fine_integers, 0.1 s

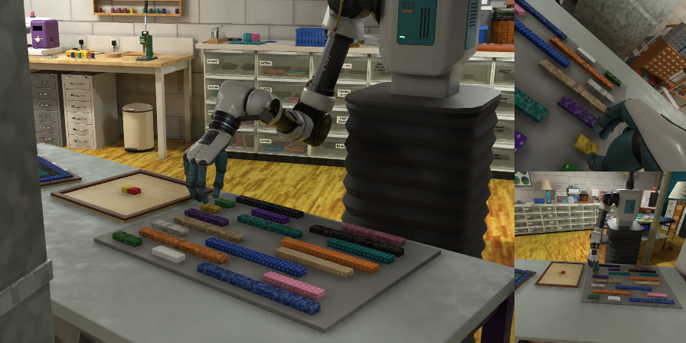R 449 -312 887, 2 0 -100, 99 -14 2, 26, tips 15 26 125, 24 68 125, 6 67 126, -10 40 66, -22 39 59. Base. Camera 1543 470 1316, -82 -50 -27, -52 86 0
44930,-31204,88665,23623,20495,156,2599,1465,2648,12453,2390,6756,12512,617,6738,12571,-964,4049,6637,-2154,3938,5941,0,0,0

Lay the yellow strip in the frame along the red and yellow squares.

44972,-30943,87418,23620,20512,174,2606,1491,2674,12375,2389,6765,12514,615,6723,12559,-967,4056,6646,-2084,3940,5997,2,0,-3
